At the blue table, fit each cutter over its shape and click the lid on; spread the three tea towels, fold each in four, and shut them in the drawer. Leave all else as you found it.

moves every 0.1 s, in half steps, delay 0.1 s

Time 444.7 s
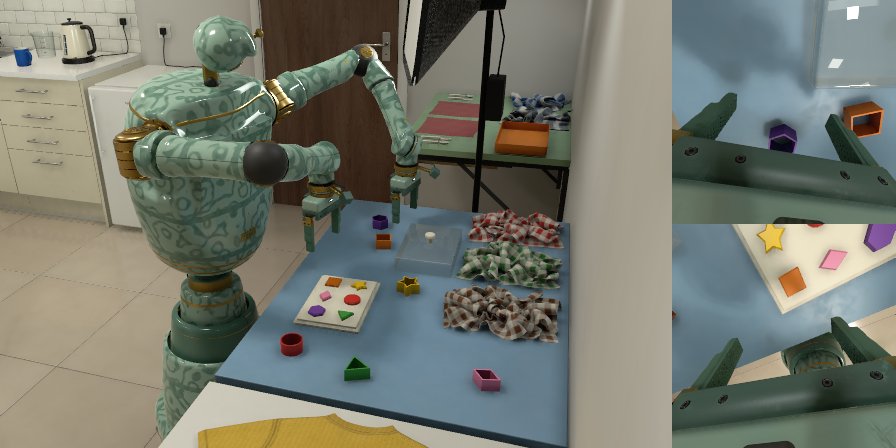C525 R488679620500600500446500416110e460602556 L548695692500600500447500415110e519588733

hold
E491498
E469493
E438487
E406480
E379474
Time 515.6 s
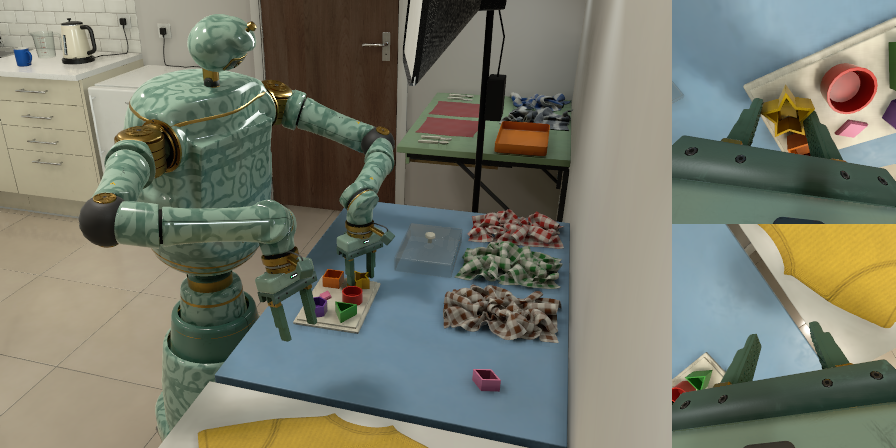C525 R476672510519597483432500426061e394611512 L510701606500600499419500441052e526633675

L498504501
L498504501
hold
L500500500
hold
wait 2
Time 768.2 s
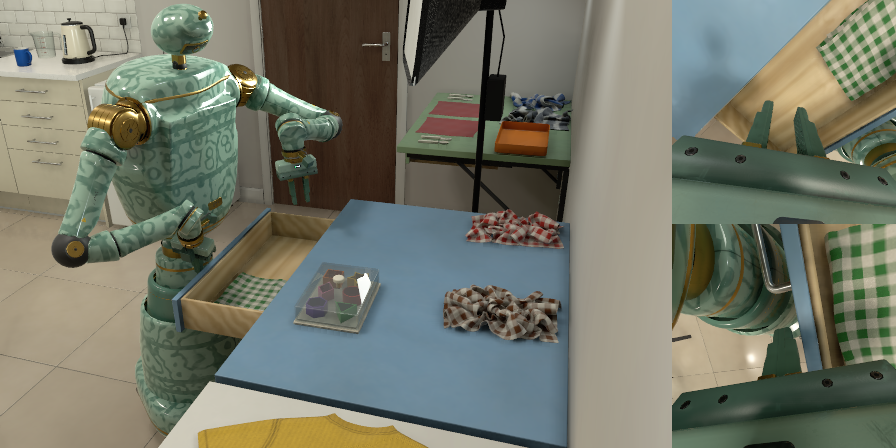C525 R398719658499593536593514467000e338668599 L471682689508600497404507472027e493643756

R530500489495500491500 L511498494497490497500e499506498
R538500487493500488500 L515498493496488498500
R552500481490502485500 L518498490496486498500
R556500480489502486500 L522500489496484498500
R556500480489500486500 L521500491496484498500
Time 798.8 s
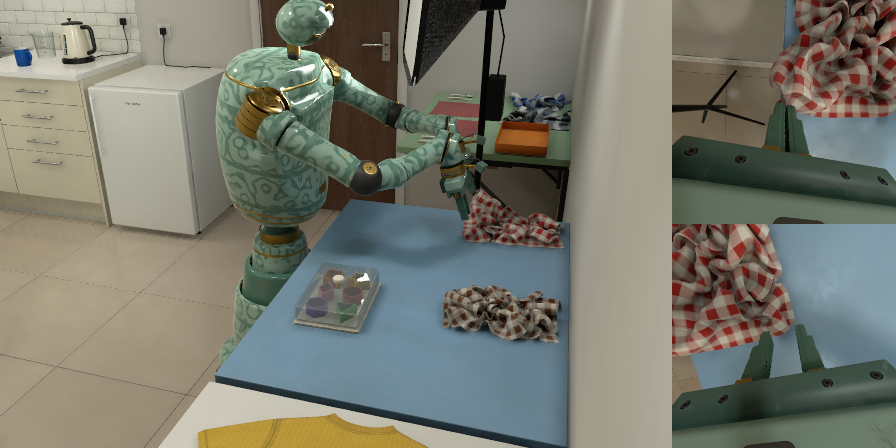C525 R590689673529595490467500405029e515643637 L604691722541589480454501411002e550648796

L496490527495488489500
L493492526496488488500
L493492526497486490500
L494492528495486491500
L493494526495486489500
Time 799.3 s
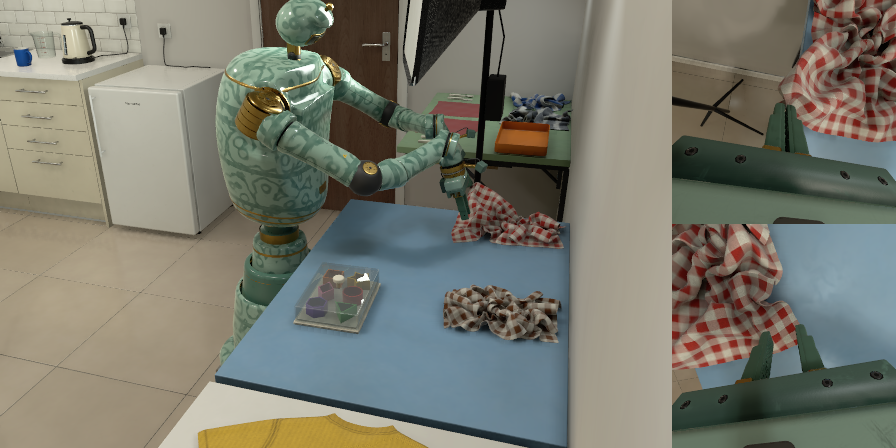C525 R590689673529595490467500405029e515643637 L603688729552584482465501406002e546649804

L496492522497488490500
L496494518498492492500
L496496511498494496500
L496498506499496498500
hold
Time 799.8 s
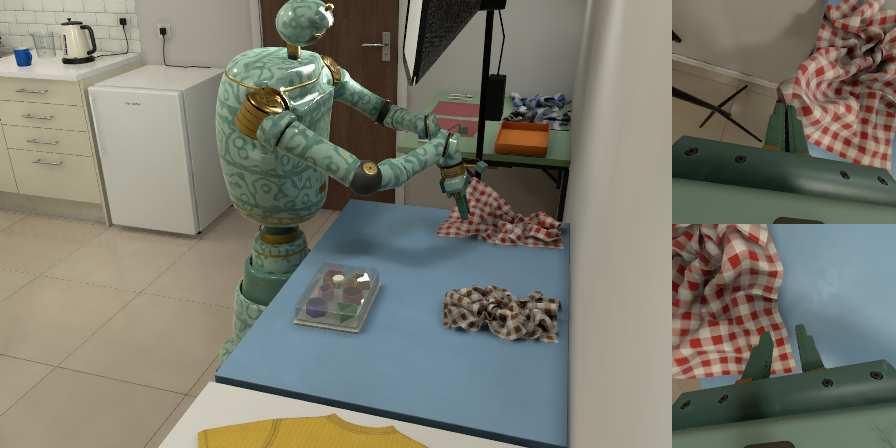C525 R590689673529595490467500405029e515643637 L602687734559579484473500404002e543649809

hold
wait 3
R496500504501500502500
R490504507502500504500 L497500499
R484508513503500505500 L496502497
R478512518503500510500 L495502494500502500500
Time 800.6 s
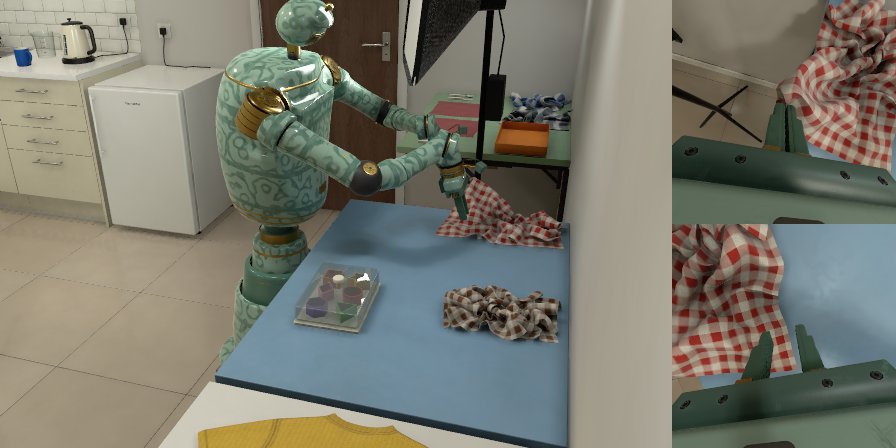C525 R589690674527596491467500405029e515643638 L602687734559579484474501404002e542649809

R470514524504500512500 L494502492
R466516526505500513500 L492504493501502502500
R466520526505500515500 L492504493
R470524524505500515500 L495504494499502503500
R474528520505500515500 L495504494
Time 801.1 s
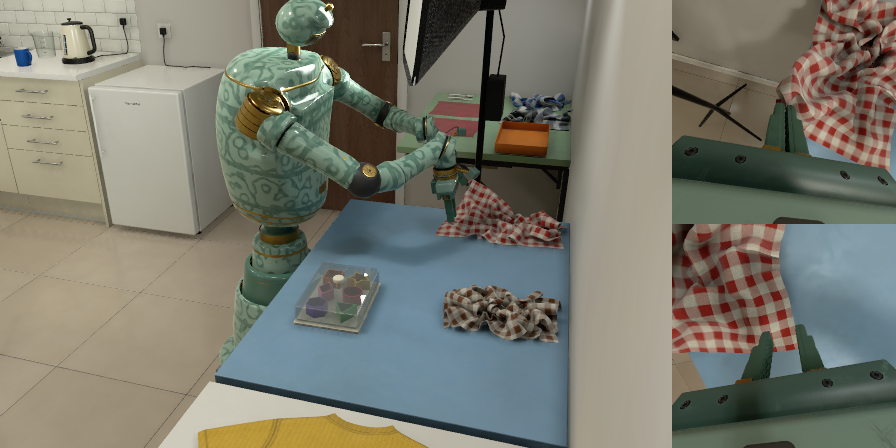C525 R581695681516599495467500405029e514646640 L600688732558580484472501404002e542650808

R477530516505500513500 L494504492
R482528514504500512500 L494502492501502502500
R487524509503500510500 L495502494
R492518506501500506500
R496510504502500504500 L497500499
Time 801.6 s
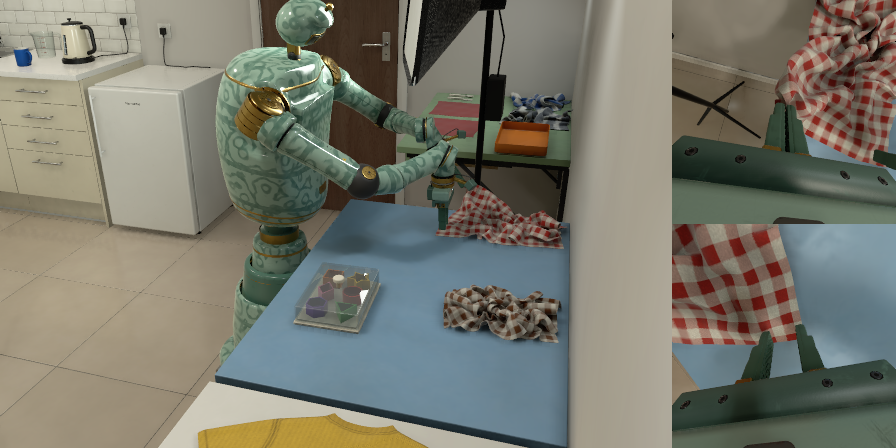C525 R576703684504600498467500406029e514648644 L599689730556581483471500404002e543651807

hold
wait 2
R499500498
R497504499
R496506502
R496508502
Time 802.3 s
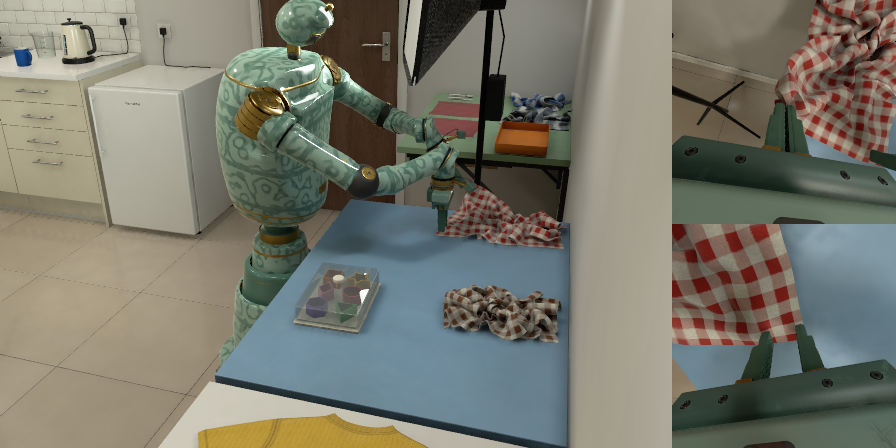C525 R575704685503600499467500406029e513649645 L599689730556581483471500404002e543651807

R496510502
R496510502499500503500
hold
R498502501500500500500
hold
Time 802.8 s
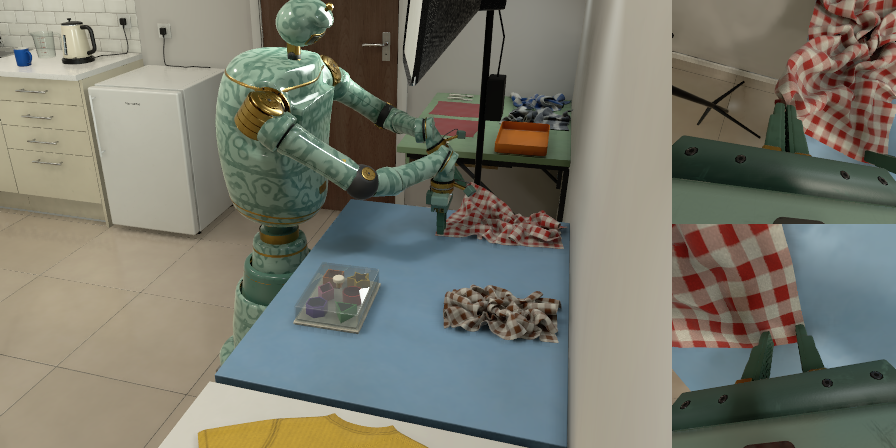C525 R575707685502600499467500406029e513649646 L599689730556581483471500404002e543651807

R498500501500500500497
hold
hold
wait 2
R500500500
R500502500500500500503
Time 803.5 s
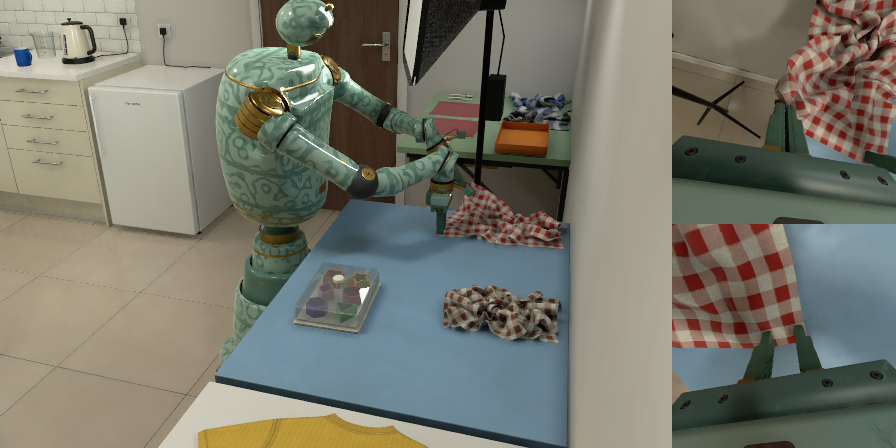C525 R575707685502600499467500406026e513649646 L599689730556581483471500404002e543651807

R500504500
R497506499500500500497
R498506501500500500493
hold
R500506500500500500495
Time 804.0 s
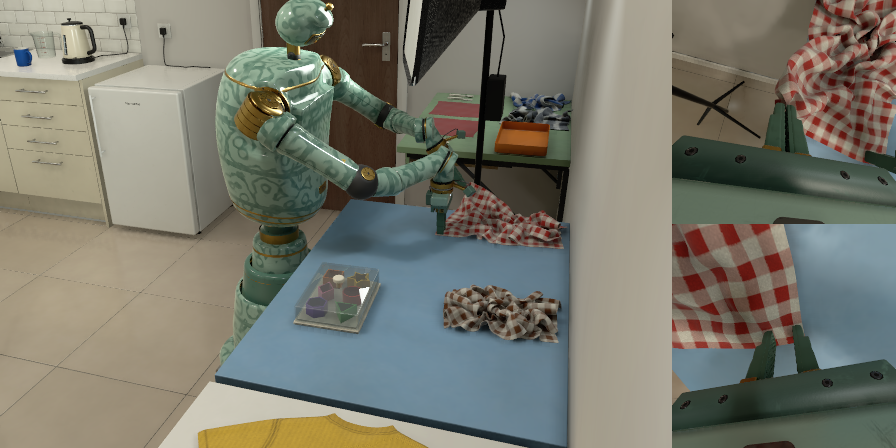C525 R575707685502600499467500405022e513649646 L599689730556581483471500404002e543651807

R501504502
hold
R498506501
R498506501500500500496
R499504503
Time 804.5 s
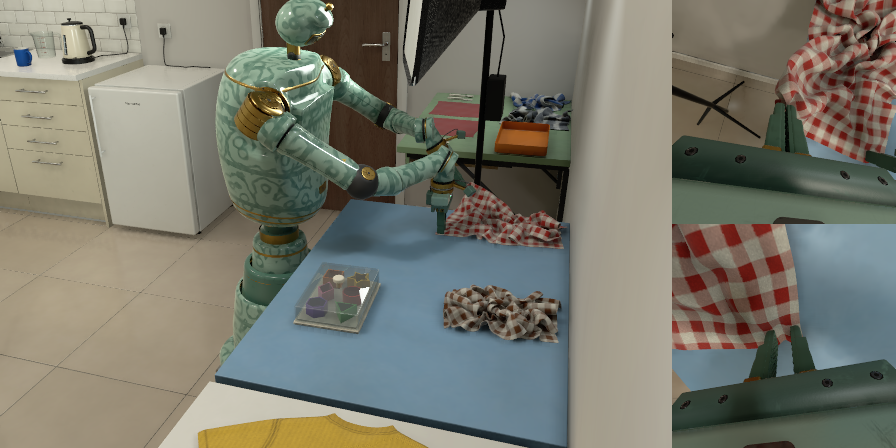C525 R575707686502600499468500405017e513649647 L599689730556581483471500404002e543651807

R499504503500502500496
hold
R499506503500500500497
hold
R500504504500500500495
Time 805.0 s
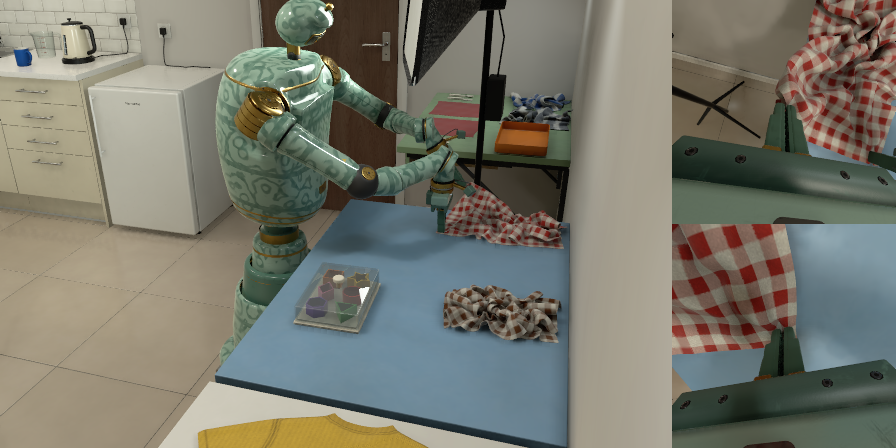C525 R575707686502600499467500406003e513649647 L599689730556581483471500404002e543651807

hold
hold
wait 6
R499502503
R499496503499500498500
R498490501
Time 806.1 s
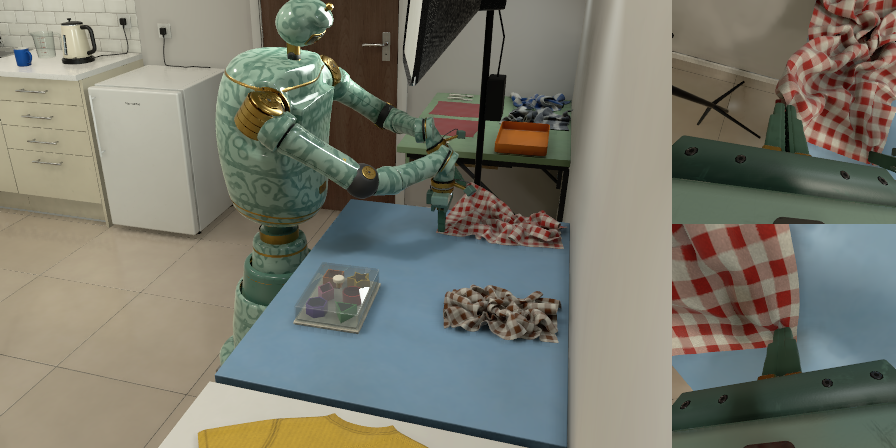C525 R575707687502600499467500406000e513649648 L599689730556581483471500404002e543651807

R497484499500500496500
R498482501
R496482502499500498500
R498482501499500498500
R497484499498500496500
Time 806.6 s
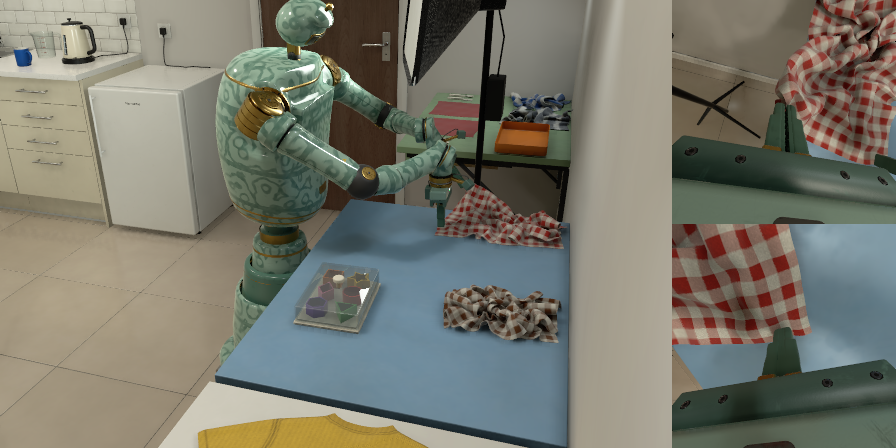C525 R575703687505600498467500406000e513649646 L599689730556581483471500404002e543651807

R497486499
R498492501
R501494502
hold
hold
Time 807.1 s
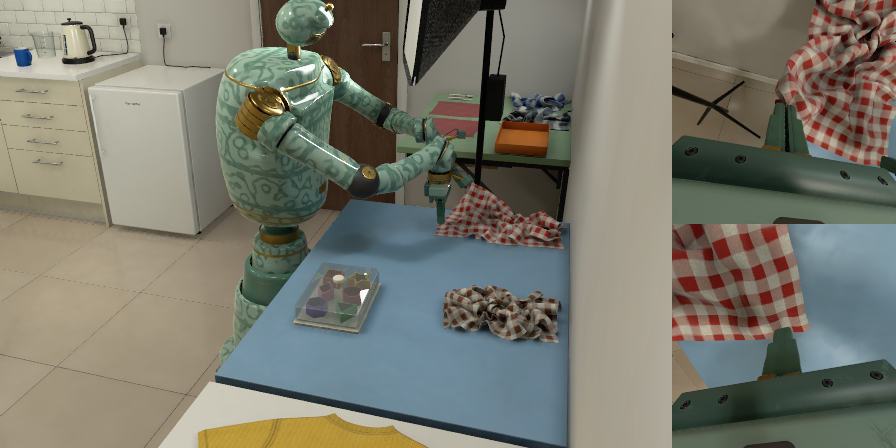C525 R575700687506600498467500406000e513648645 L599689730556581483471500404002e543651807

hold
R498500501500500500510
R498500501500500500514
R497502499
R499504498501498502513
R500504500
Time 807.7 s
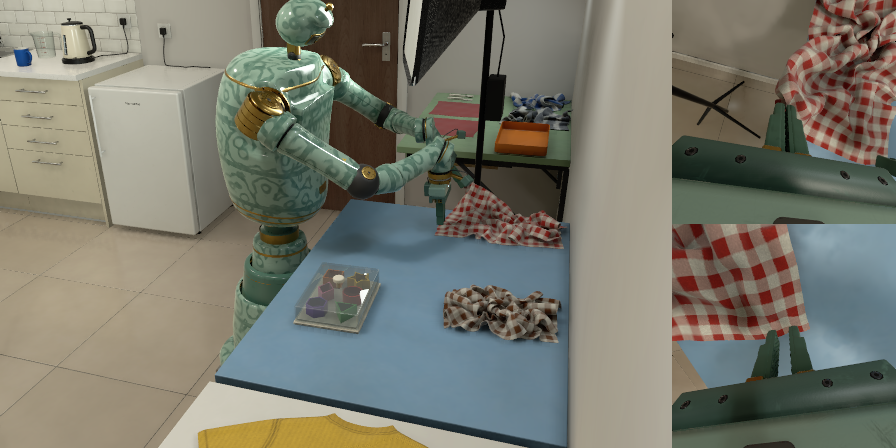C525 R575701687506600498467500406027e513648645 L599689730556581483471500404002e543651807

R501504502502500504513
R500506500
R499508498501500502500
R499510498
R500510500
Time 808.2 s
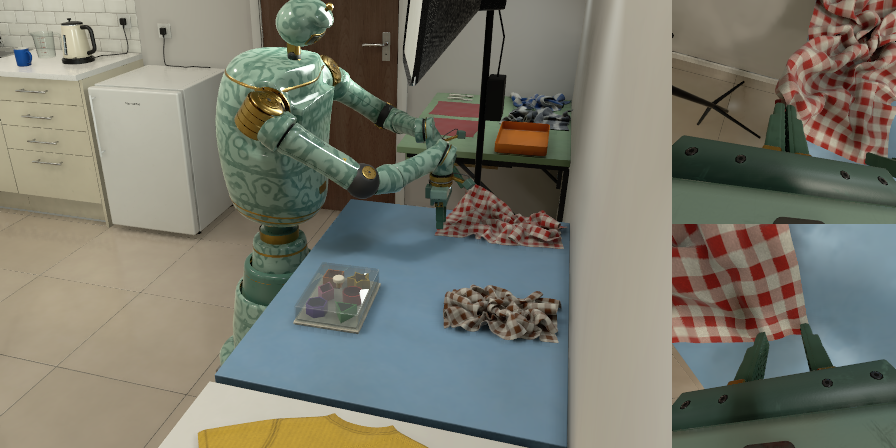C525 R575703687504600499468500405040e514648646 L599689730556581483471500404002e543651807

R498512501501500502500
R498514501
R500512500
R500510500
R498506501
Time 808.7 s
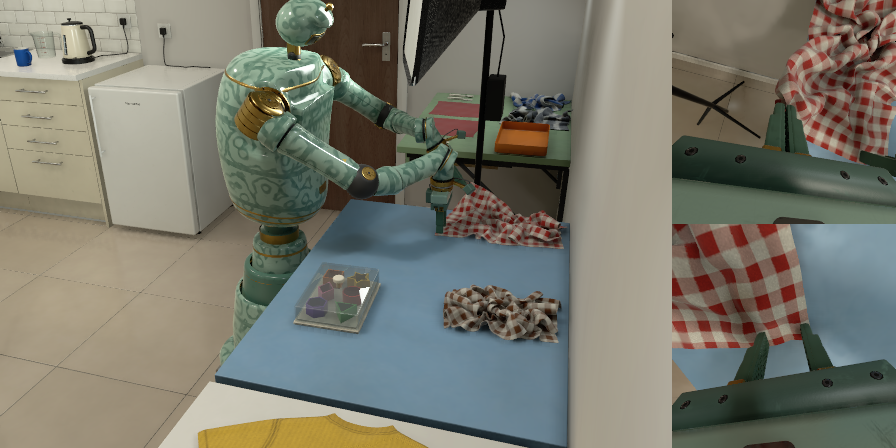C525 R575706687503600499468500405040e513649647 L599689730556581483471500404002e543651807

hold
hold
R500500500
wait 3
R500502500
R500504500
R497506499
R497506499500500500495
R498506501
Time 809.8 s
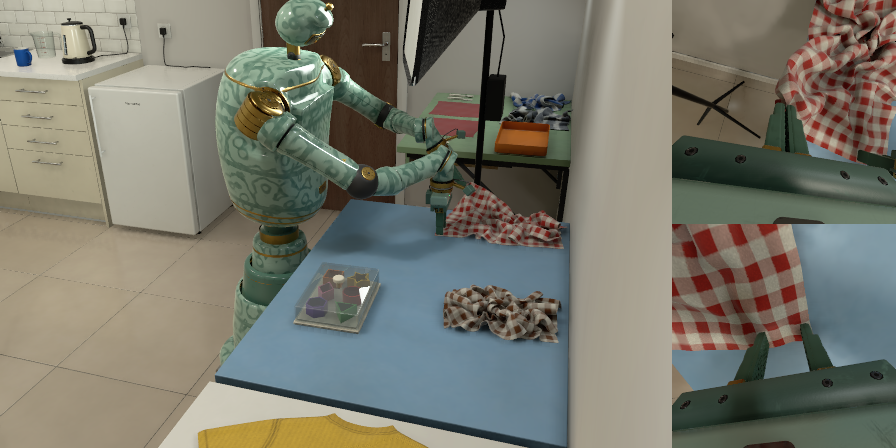C525 R575707687503600499468500405040e513650647 L599689730556581483471500404002e543651807

R499506503500500500490
hold
R499506503500500500496
hold
R501506502500500500494
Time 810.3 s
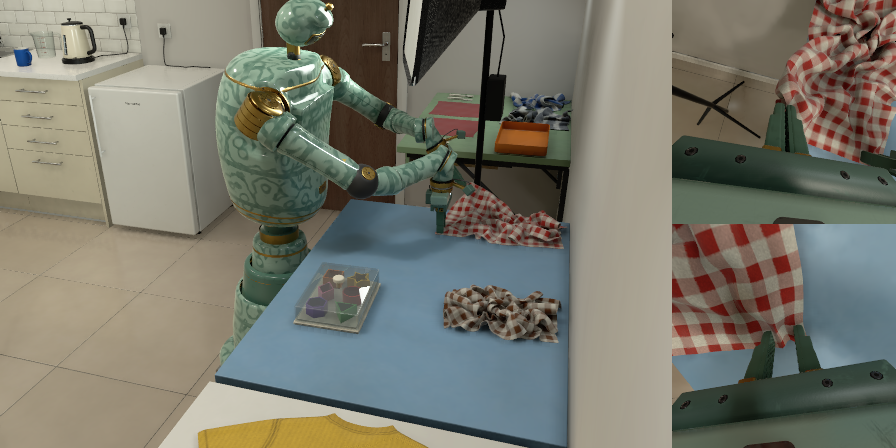C525 R575707687503600499468500405025e513649648 L599689730556581483471500404002e543651807

hold
R499506503500500500495
hold
R499506503500500500495
hold
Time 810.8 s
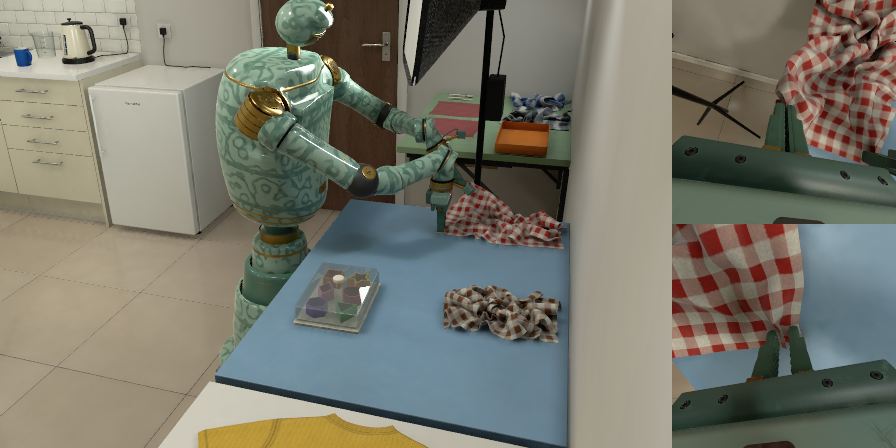C525 R575707688503600499468500405014e513649648 L599689730556581483471500404002e543651807

hold
hold
R498504501502500499495
hold
R500502500
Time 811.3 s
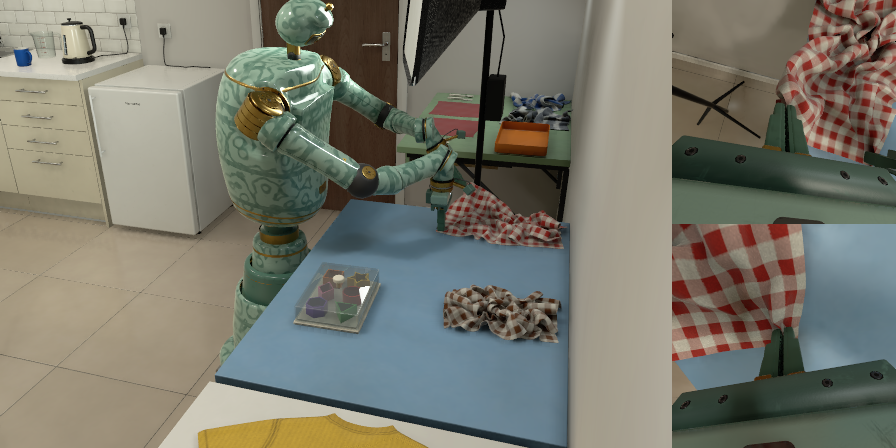C525 R575707688503600500468501405002e513649648 L599689730556581483471500404002e543651807

hold
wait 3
R498498496499500498500 L498498496
R497490495497500495500 L499496494499500498500
R497478490495502491500 L498490487499502498500
R498468487495502485500 L496486484498502496500
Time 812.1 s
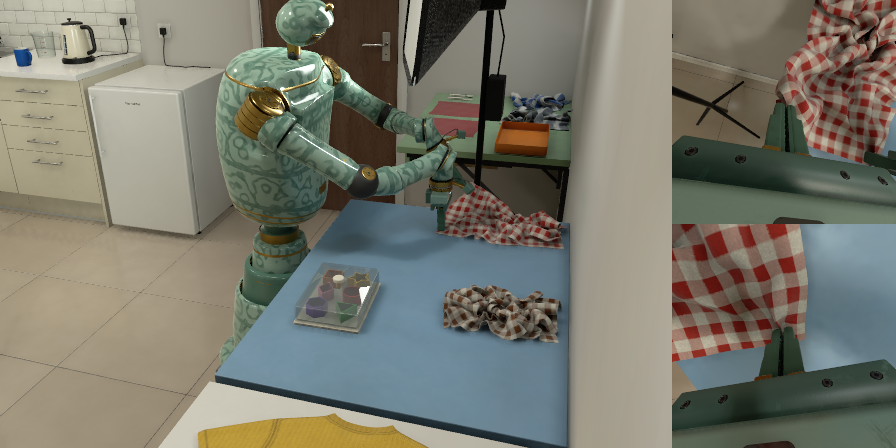C525 R575706688505600499468500405002e513650647 L599689729557581483471500404002e543651806

R497460481493500481500 L496486479498502496500
R498458479492500479500 L495486473498502496500e510500484
R501460470492500479500 L494488471498502496500
R500466464492500479500 L493490472500502496500
R501472457494500479500 L491492473
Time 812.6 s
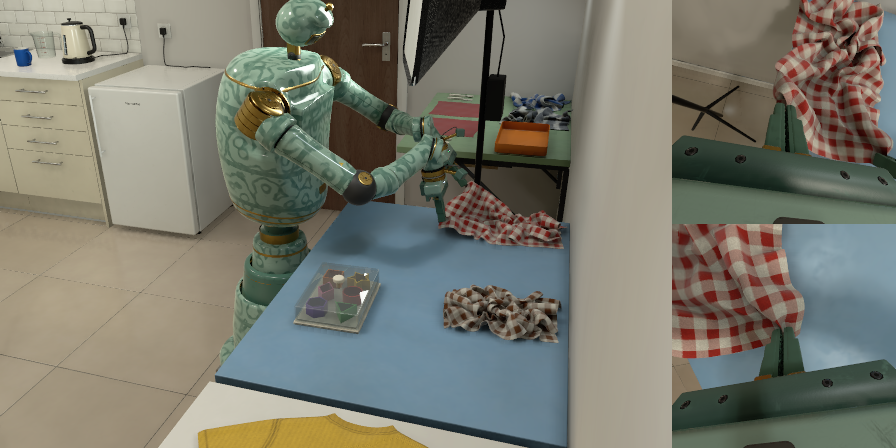C525 R575696682522597492467500406002e510650637 L598686723559579480469500405002e545652802

R501476453493500477500 L490492471498500496500
R501478450491500478500 L492494471498500496500
R501478450492500479500 L491494473498500496500
R501478450494500479500 L491494473
R501478448493500477500 L490494471499502498500
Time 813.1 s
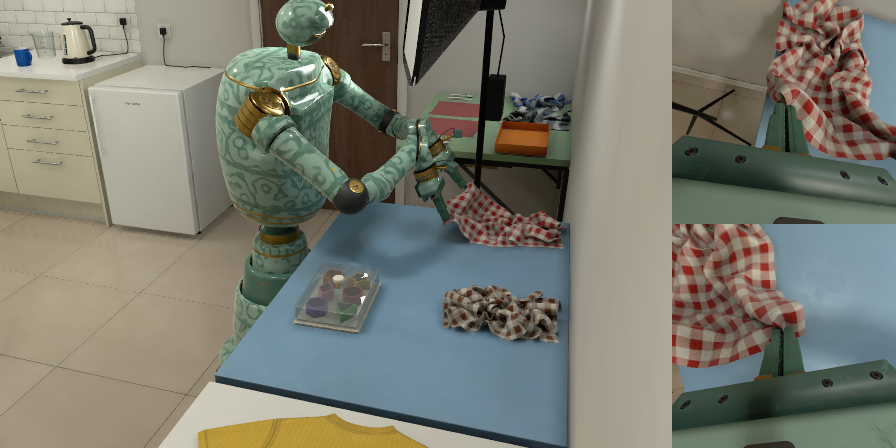C525 R576689669542590485467500406002e504651625 L596684716561576479468500405002e545655796

R499478449493500477500 L492494471500502496500
R501478453492500479500 L491494473
R502482459493502481500 L493494477498500496500
R501486466495502485500 L493496481
R500490478497500490500 L495498489
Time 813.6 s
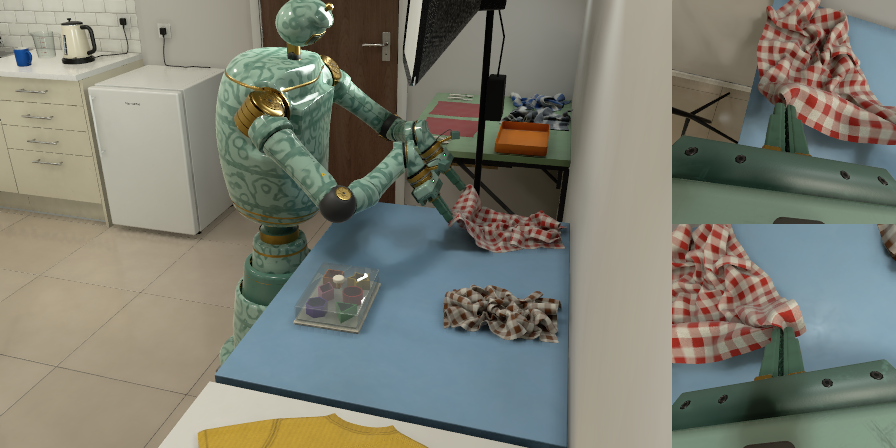C525 R576683656559578479467500406002e496651614 L594683708563575478467500406002e546657789

R498492487499500494500 L496498493
hold
hold
R500500500
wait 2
B497497500
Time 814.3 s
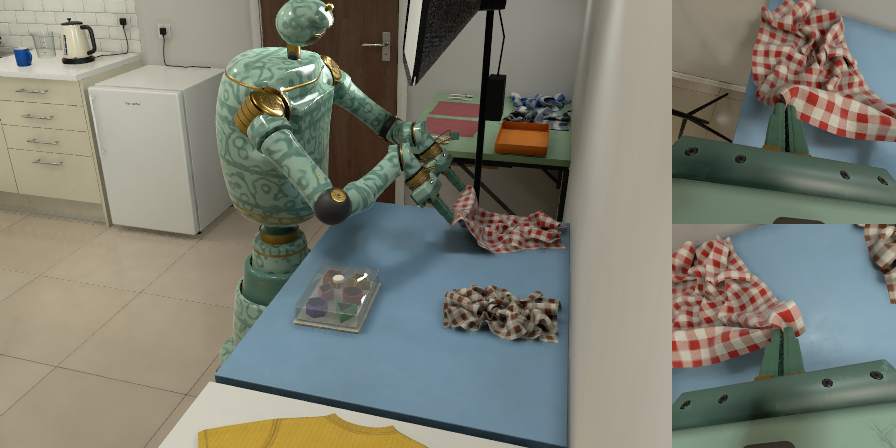C525 R576682653563574478467500406002e493651611 L593682706563574478467500406002e546657787

B492491500
B485483501
B478476501
B472471501
B468467501
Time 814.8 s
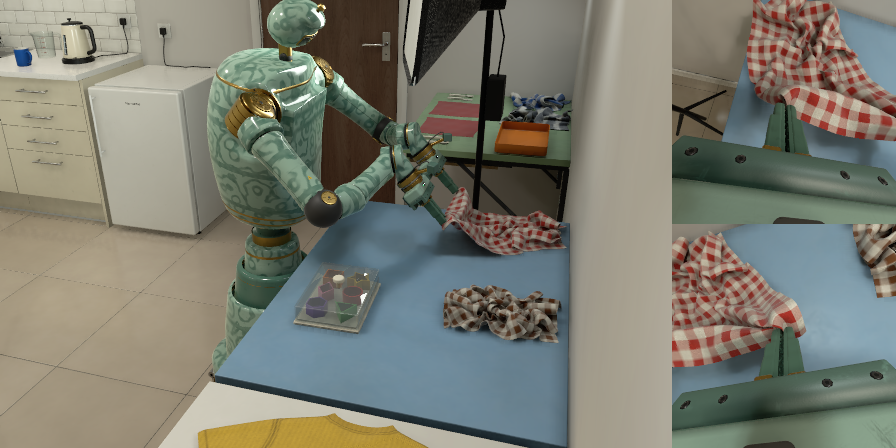C525 R568682648563575478467500406002e486651607 L585683702563574478467500405002e538657783

R498498501 B467465501
B467464501
B469466501
B472471501
B478477501
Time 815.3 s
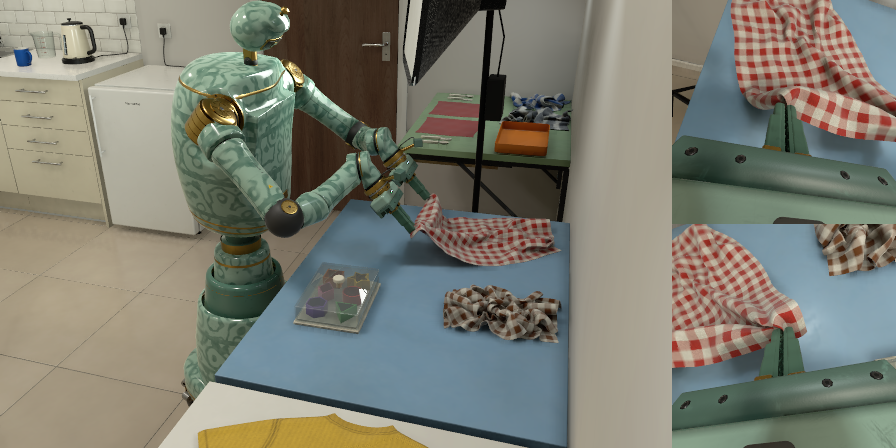C525 R545682637563574478467500406002e463651595 L562682691563574478468500405002e515657772

B484483501
B491491501
hold
hold
hold
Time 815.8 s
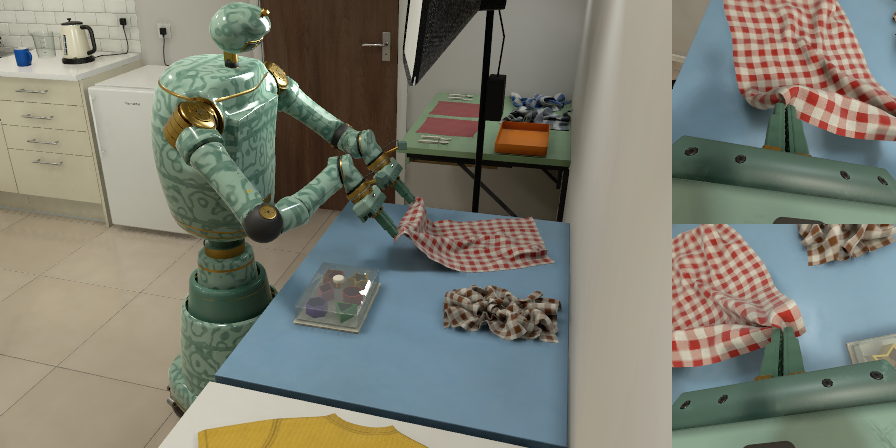C525 R536682632563574479468501405002e454651590 L552682686563574479468500405002e505657767

hold
hold
hold
hold
hold
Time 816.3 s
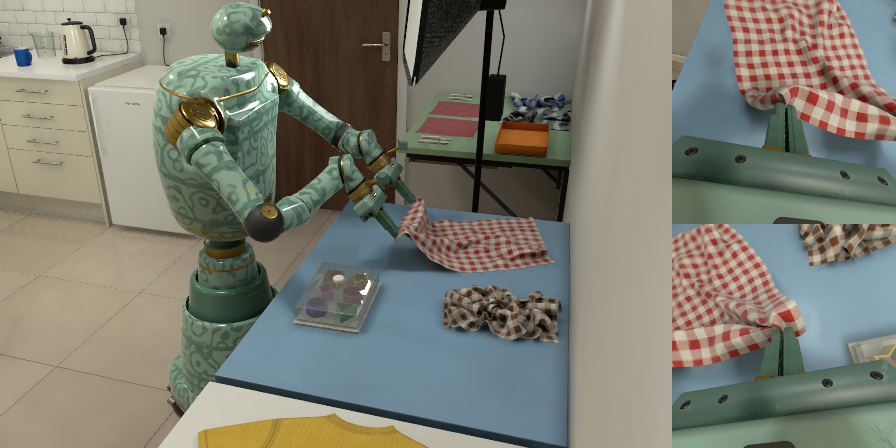C525 R536682633563574479467500405002e454651590 L553682686563574479468500405002e505657767

hold
R502492499 L503492501
R505482497499500498500 L506482499499500498500
R511466495498500496500 L514466497498500496500
R516450492497500495500 L521452496499500494500
R522438491497500495500 L525440496499500494500
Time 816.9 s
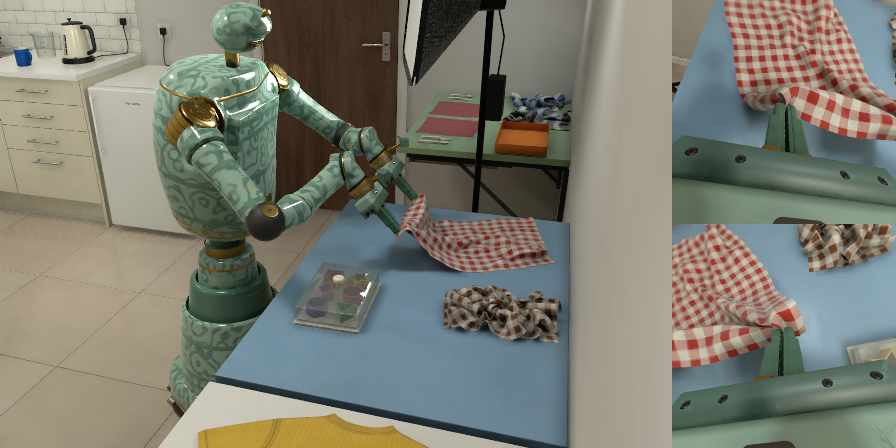C525 R538678632564574478467500405002e455649590 L555679686564573478468500405002e506656767

R524432490499500494500 L530432497497500495500
R523428488498500492500 L531430496497500495500
R523428488496500493500e521466496 L531430496498500492500e526468489
R523428488496500493500e523464497 L529428495498500492500
R524428490497500490500e520466499 L528428497498500492500
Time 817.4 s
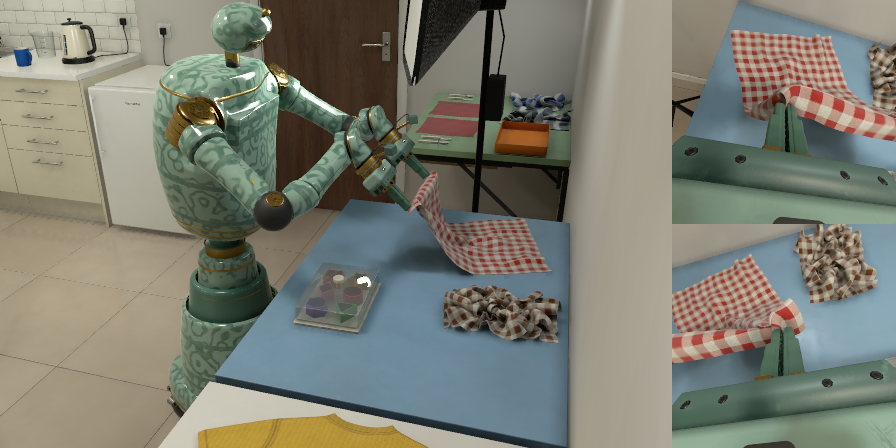C525 R544660629568569477468500405002e460642590 L563661685568569477468500405002e512649763

R522428491496500488500 L525428496496500488500
R520426490496502487500 L522426496496500487500
R518424491495502485500 L520424495495500485500
R519424493495500485500 L520422495495500485500
R519424493493500486500 L520424495495500485500
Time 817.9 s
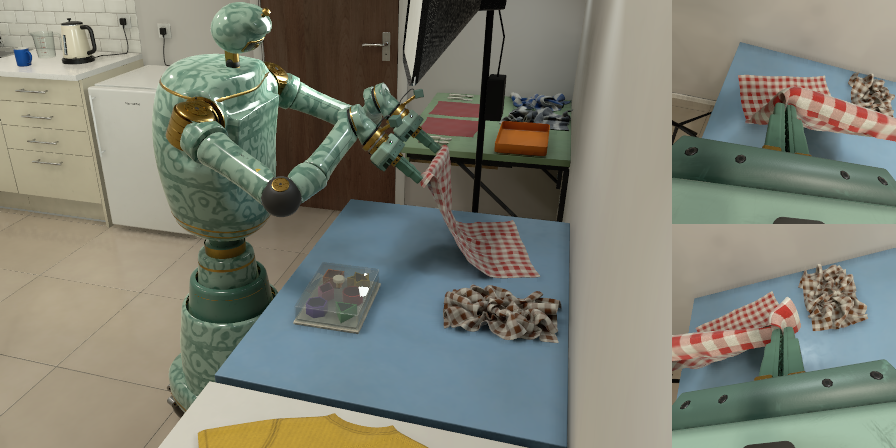C525 R550642627574562474467500406002e465634590 L569643683574562474467500406002e517641760

R519424493495500485500 L520424495495498485500
R519424493495500485500e513464500 L518422496495498485500
R516424492495500485500e513462498 L516422496495500485500
R513422494495502485500e512466501 L513422496495500485500e513464494
R511422495495502485500 L512422496496500482500
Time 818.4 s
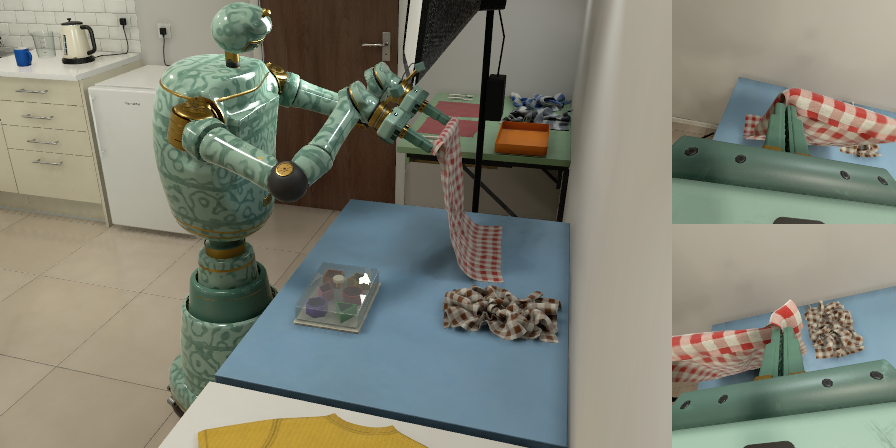C525 R556619625583548472468500405002e469625590 L575620681582549471467500406002e521634756

R509422496494500483500 L508420498496500482500
R507422496494500483500 L508420498494498483500
R507420496494500483500 L508420498494498483500
R507422496496500482500 L506422499494500483500
R505434497495500485500e504470500 L504434500495500485500
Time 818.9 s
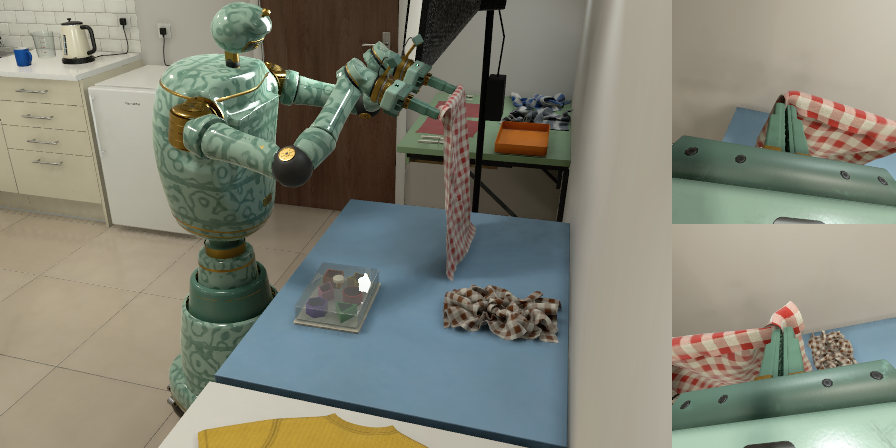C525 R559597624589534469467500405002e472616592 L578598680589534469467500405002e524625753

R504448498496500488500e502472499 L504448500496500488500
R503466496498500492500 L503464501498500492500
R501478497 L500478500497500495500
R499490498499502498500 L500490500
hold
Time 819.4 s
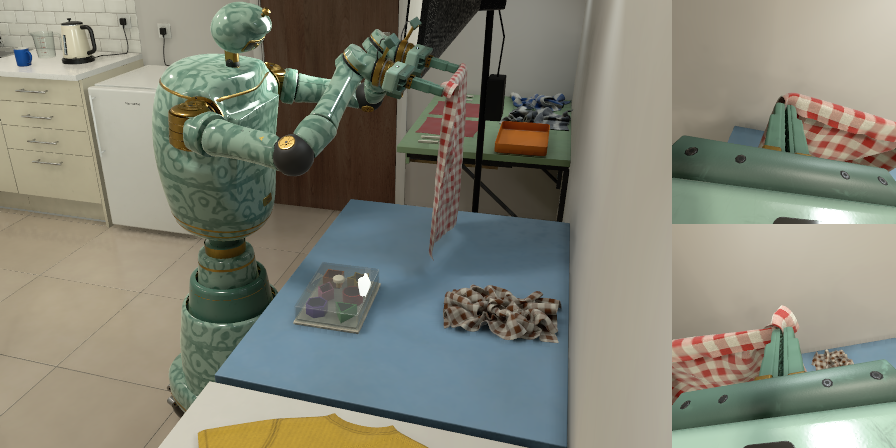C525 R560585623592525469468500405002e473611592 L579586680592524468467500406002e525619751

hold
hold
hold
hold
hold
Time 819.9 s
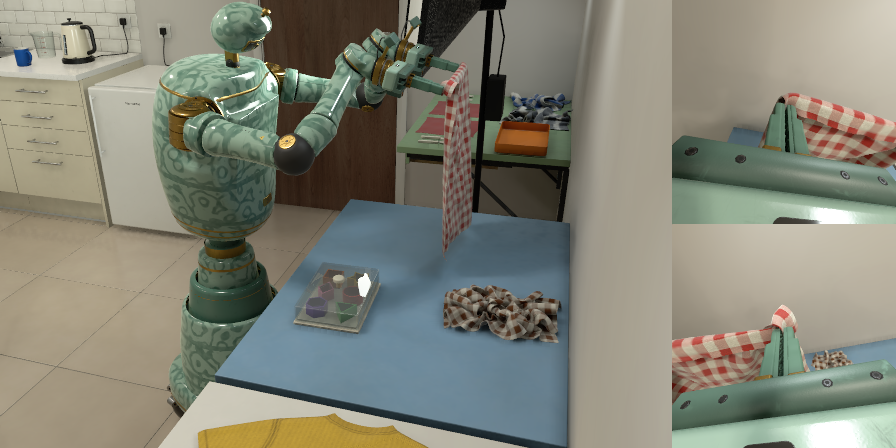C525 R560585623592524468467500406002e473610592 L580586680592524468467500406002e525619751

hold
hold
hold
hold
hold
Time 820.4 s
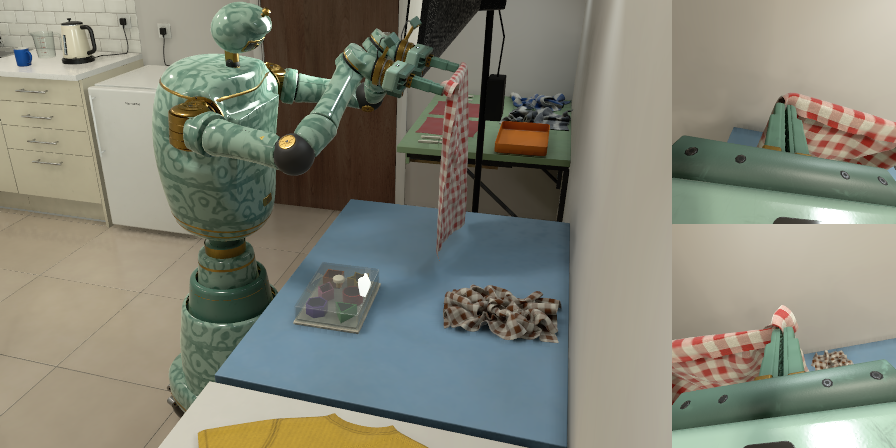C525 R560585623592524468467500406002e473610592 L580586680592524468467500406002e525619751

hold
hold
hold
hold
hold
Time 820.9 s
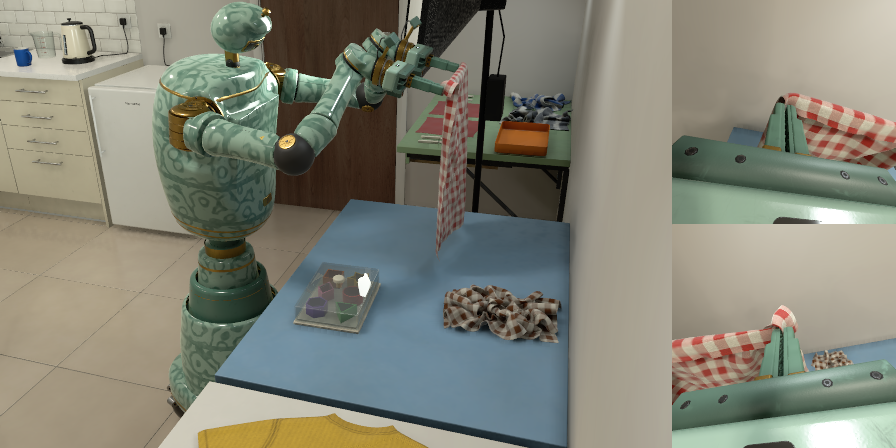C525 R560585623592524468467500406002e473610592 L580586680592524468467500406002e525619751

hold
hold
hold
hold
hold
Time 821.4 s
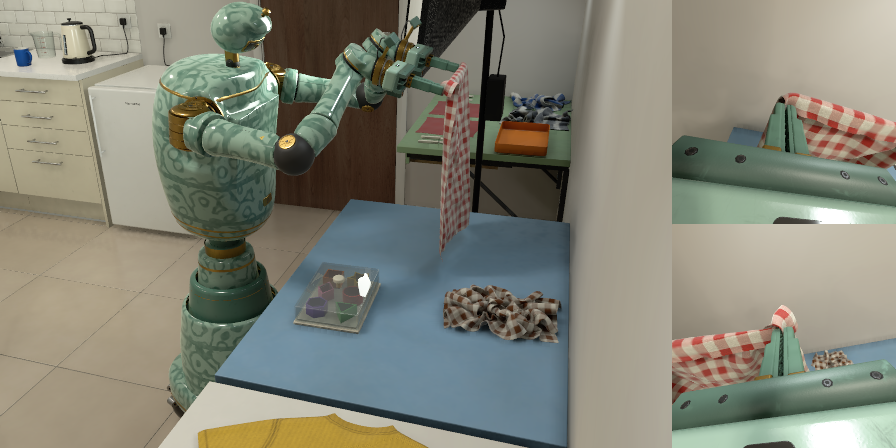C525 R560585623592524468467500406002e473610592 L580586680592524468467500406002e525619751

hold
hold
hold
hold
hold
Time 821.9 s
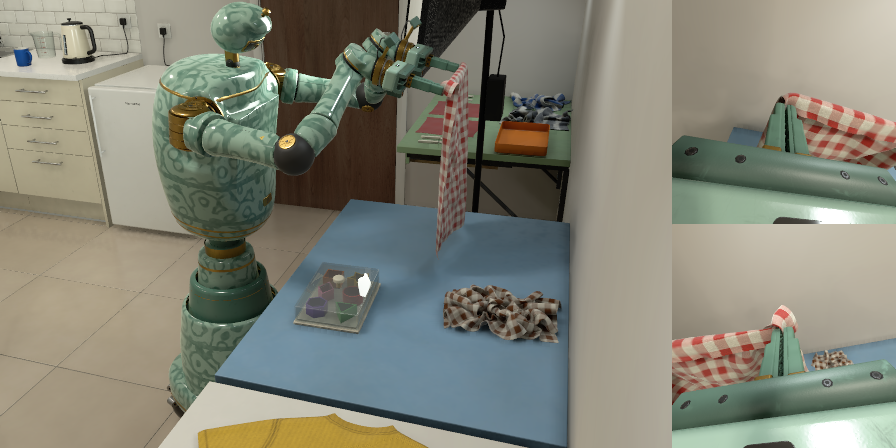C525 R560585623592524468467500406002e473610592 L580586680592524468467500406002e525619751

hold
hold
hold
hold
hold
